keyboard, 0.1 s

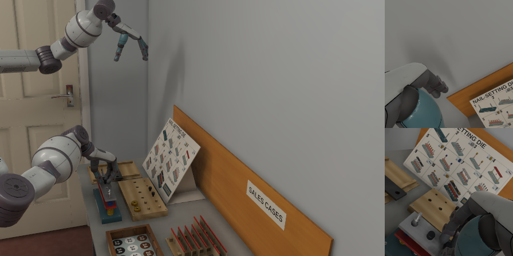R -339 765 1439, 2 100 2, 85 -3 53, 7, tips 21 43 153, 34 69 155, 9 71 154. L -279 300 1807, 0 100 0, -89 0 -45, 119, tips 22 14 152, 30 -130 154, 6 -130 154. Base. Camera 888, 2 34 94, 100 -5 0

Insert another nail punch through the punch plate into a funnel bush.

R> z8 thumb 0 -4 0 index 0 5 0 middle 0 5 0
